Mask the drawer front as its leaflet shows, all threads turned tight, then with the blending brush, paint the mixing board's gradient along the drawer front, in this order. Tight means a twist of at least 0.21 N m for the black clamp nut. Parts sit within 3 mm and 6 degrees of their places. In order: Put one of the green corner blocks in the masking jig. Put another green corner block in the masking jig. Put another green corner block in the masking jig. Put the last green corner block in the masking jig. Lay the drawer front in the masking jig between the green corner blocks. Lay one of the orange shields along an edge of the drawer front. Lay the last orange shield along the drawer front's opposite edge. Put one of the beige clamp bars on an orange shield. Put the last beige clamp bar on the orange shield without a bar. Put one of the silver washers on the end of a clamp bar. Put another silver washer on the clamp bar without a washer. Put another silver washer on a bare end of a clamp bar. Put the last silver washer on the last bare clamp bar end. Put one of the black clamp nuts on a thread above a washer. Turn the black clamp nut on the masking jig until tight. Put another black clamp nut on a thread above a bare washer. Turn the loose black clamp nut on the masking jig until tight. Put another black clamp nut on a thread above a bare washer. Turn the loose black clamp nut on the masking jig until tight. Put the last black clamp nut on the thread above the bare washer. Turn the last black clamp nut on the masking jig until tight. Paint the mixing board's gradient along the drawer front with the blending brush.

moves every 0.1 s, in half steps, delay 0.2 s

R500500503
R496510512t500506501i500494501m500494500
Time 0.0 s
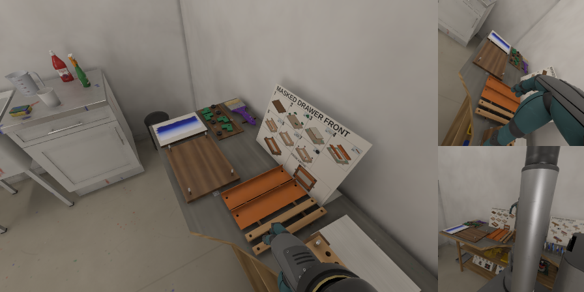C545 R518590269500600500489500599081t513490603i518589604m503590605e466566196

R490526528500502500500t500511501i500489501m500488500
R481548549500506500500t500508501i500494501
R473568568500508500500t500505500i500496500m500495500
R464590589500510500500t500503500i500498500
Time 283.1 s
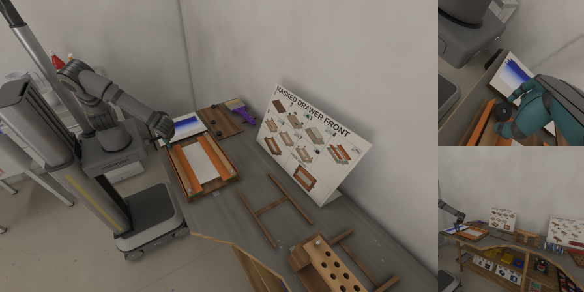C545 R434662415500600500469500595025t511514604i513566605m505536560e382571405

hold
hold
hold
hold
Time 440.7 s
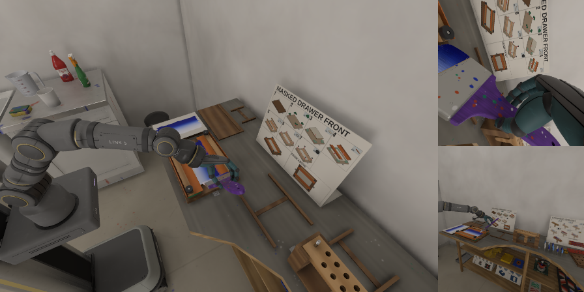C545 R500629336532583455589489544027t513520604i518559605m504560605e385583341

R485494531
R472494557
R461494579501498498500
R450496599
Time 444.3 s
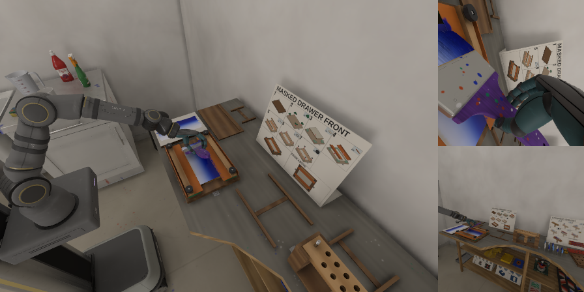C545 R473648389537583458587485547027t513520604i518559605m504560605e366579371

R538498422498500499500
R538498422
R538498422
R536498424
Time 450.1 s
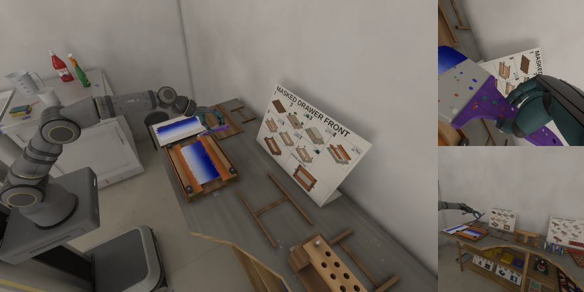C545 R491627399540585467585478548027t511520604i517559605m504561605e383586361

B505503500
B513510500
B523517500
R503502505499500502500 B533524501
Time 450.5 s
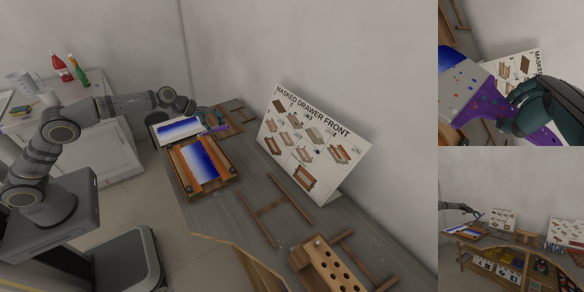C545 R491627399541585467585478548027t512520604i518559605m504561605e384586361

B541530501
Rt505529489i499482494 B548535501
R500500503 B552538500
B555540501
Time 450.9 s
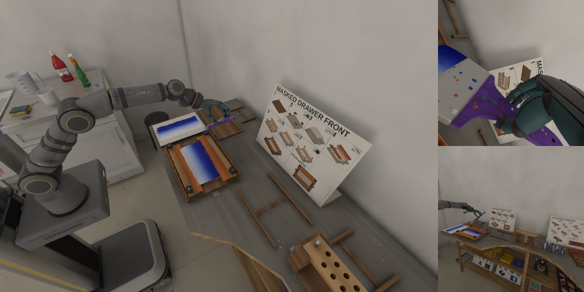C545 R499627413540585467585479548027t512520604i518559605m504561605e391586375

B556541501
B556541501
Rt503530488m500489497 B553539500
B549535500
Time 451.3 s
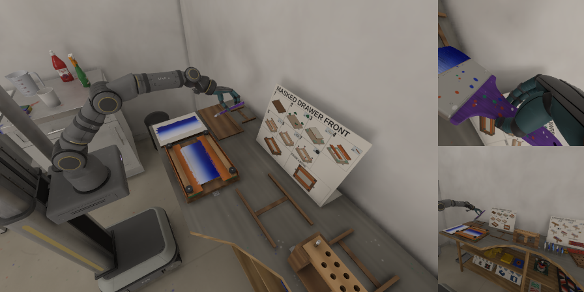C545 R511627438540585467585479549027t514520604i517559605m504560604e403586399

B542530501
B534525501
B525519500
B516511500
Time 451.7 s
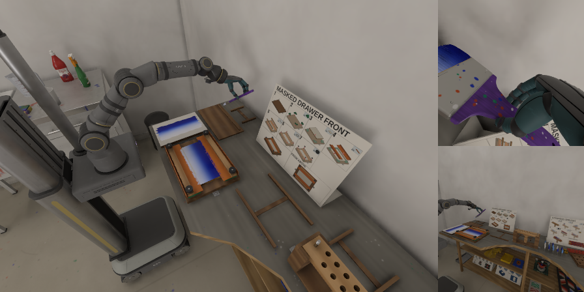C545 R523628461540585467585479549027t514520604i517559605m503560605e415586421

Rt502530489
hold
hold
hold
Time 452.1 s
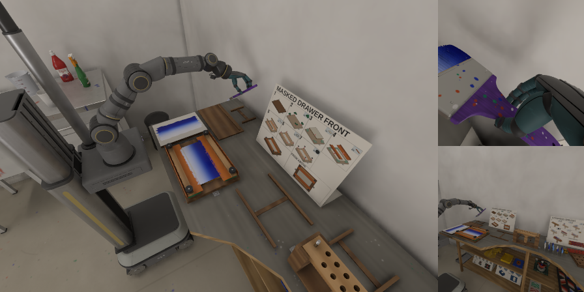C545 R527628469540585467585479549027t514520604i517559605m503560605e419586429

Rt502529489i500483495m500490497
hold
Rt502528489
Rt502528490
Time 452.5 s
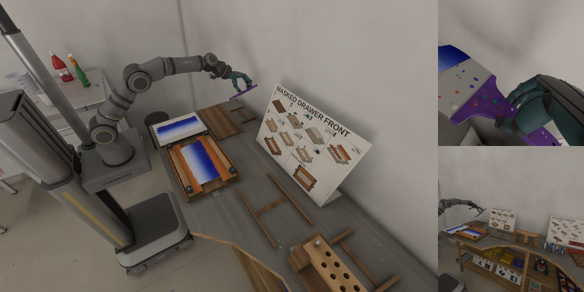C545 R526627468540585467585479549027t513520604i517559605m503560605e419586429

hold
Rt501527490
hold
hold
R499502517
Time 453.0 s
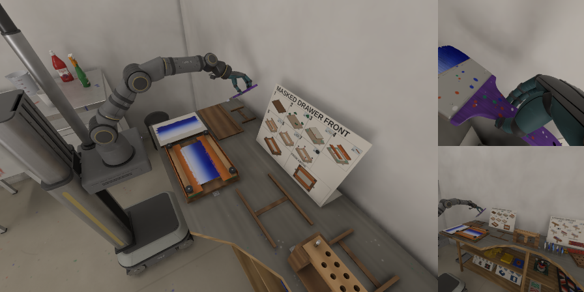C545 R526627468540585467585479549027t512520604i517559605m503560605e419586429

R494506539503500500500
R490510569503498500500
R487518592506498499500
R487532601
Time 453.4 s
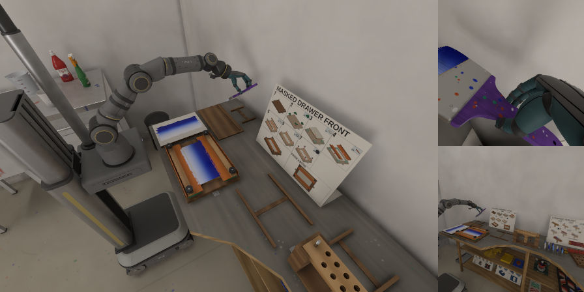C545 R526628471540585467585479549027t512520604i517559605m503560605e419587430

R488552594506498499500
R493570569
R494580542
R496574520
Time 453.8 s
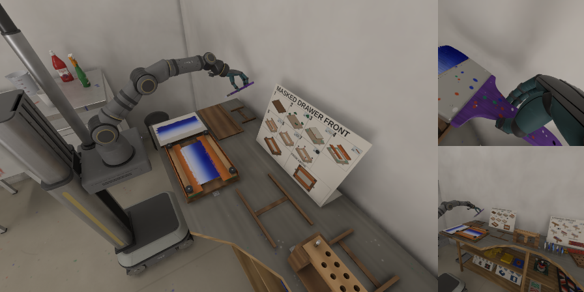C545 R524633486541586469584478549027t512520604i517559605m503560605e421594437

R498562506
R499540502
hold
hold
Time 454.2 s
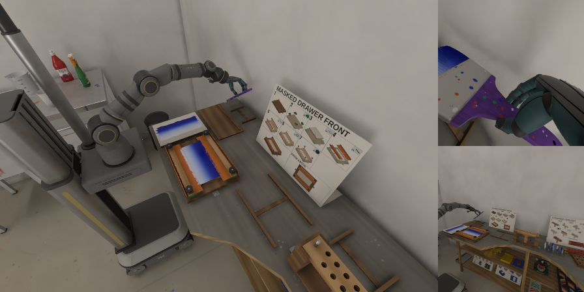C545 R524644489541586470584477549027t512520604i517559605m503560605e421598441

hold
hold
hold
hold
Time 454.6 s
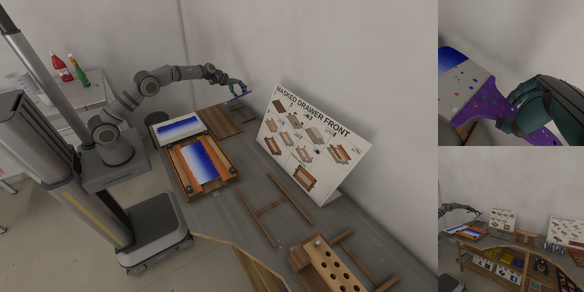C545 R523646490541586470584477549027t512520604i517559605m503560605e421599441

hold
R500498497
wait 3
R501506496506500502500
R504514493511500506500
R506528489520500511500
R506538487526502516500
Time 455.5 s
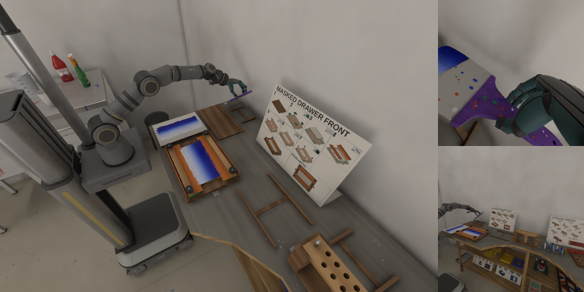C545 R523646489541586471584477549027t512520604i517559605m503560605e421598441

R507548485533502519500t503527490i500484495m500490497
R507554482535502521500
R508556484538500520500
R508556484538500520500
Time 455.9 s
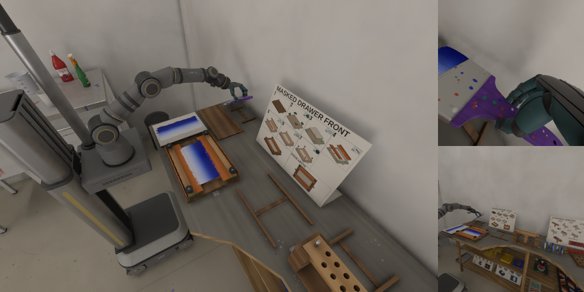C545 R524652488535592480586477546027t512520604i517559605m503560605e423599438

R507554485536500519500
R506550487533502519500
R504544488529502516500
R504542488526502516500
